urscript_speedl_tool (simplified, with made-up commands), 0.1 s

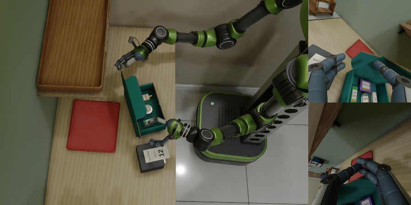R -79 1402 727, -82 38 -42, -7 67 74, 0, tips 0 -4 141, 12 2 146, -12 2 146. L 66 1428 415, -90 43 -6, -30 -53 79, 64, tips 0 41 145, 12 -40 146, -12 -40 147. Base. Camera 2468, 5 93 36, 100 -6 0

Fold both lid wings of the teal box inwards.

right: speedl(in_tool([-0.008, -0.010, 0.005, 0.00, 0.00, 0.00]), a=5)
right: rq_move(255)
right: set_thumb([0.000, -0.016, -0.010])
right: set_index([0.000, 0.000, 0.000])
right: set_middle([0.000, 0.000, 0.000])
left: speedl(in_tool([0.072, 0.041, 0.075, -0.03, 0.11, -0.34]), a=5)
left: rq_move(124)
left: set_thumb([0.000, 0.000, 0.000])
left: set_index([0.000, 0.000, 0.000])
left: set_middle([0.000, 0.000, 0.000])
set_base([0.000, 0.000, 0.00])
